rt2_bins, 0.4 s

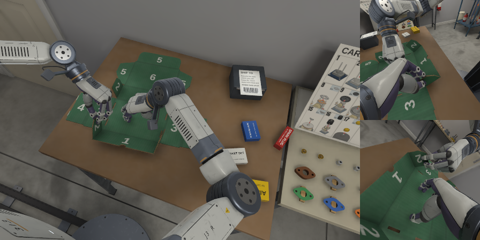R 511 -28 817, 2 1 -100, -11 99 0, 75, tips 15 1 124, 24 91 125, 6 92 125, -10 40 65, -22 39 59. L 448 91 862, -47 -6 -88, -12 99 0, 0, tips 18 -39 124, 28 -51 125, 5 -51 124, -10 -43 56, -22 -42 51. Camera 189 -283 1513, 47 16 -87, 34 -94 1

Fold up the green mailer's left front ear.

0 128 128 128 128 128 128 60 128 128 128 128 128 128 128 128 128 128 128 128 128 128 128 151 130 110 129 129 128 255 127 128 128 128 129 127 128 128 128 128 128 128 128 128 128
